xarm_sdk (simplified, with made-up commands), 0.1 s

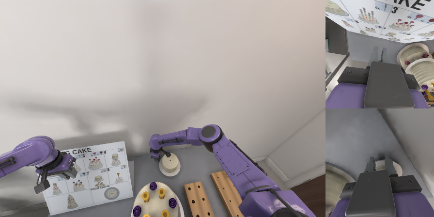R 518 -62 46, 0 -1 -100, 85 -53 0, 30. L 403 339 298, 0 0 -100, 0 -100 0, 14. Base. Camera 134 -18 829, 76 -17 -63, -21 -98 0
right.set_servo_cartesian([518.3, -62.4, 46.5, 179.8, 0.4, 58.2])
right.set_gripper_position(270)
left.set_servo_cartesian([402.6, 339.2, 297.9, 179.8, -0.2, 0.1])
left.set_gripper_position(126)
base.move(0.0, 0.0, 0.0)

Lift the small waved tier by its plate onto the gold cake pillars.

right.set_servo_cartesian([518.2, -62.2, 22.1, 179.9, -0.2, 58.2])
left.set_servo_cartesian([402.4, 339.2, 297.8, 179.8, -0.2, 0.1])
base.move(-0.1, 0.0, 0.0)
